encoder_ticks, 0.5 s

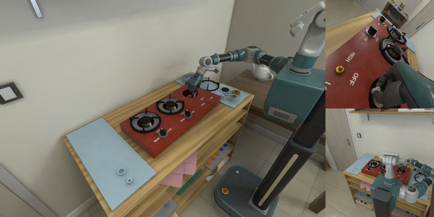R joints 87 34 -92 91 107 -54 -34, 540 26 937, 0 0 -100, 9 100 0, 0, tips 15 37 125, 16 59 126, 6 44 70, -10 40 62, -21 40 56. Torso joints 668. Base. Camera 15 862 1558, 57 -55 -61, -72 -69 -4
3040,2429,1003,3084,3266,1430,1658,0,15,37,125,16,59,126,6,44,70,-10,40,62,-21,40,56,668,0,0,2048

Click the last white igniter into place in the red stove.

3045,2430,1007,3085,3269,1424,1661,0,16,48,122,17,49,122,6,44,65,-10,41,56,-21,41,52,668,0,0,2048
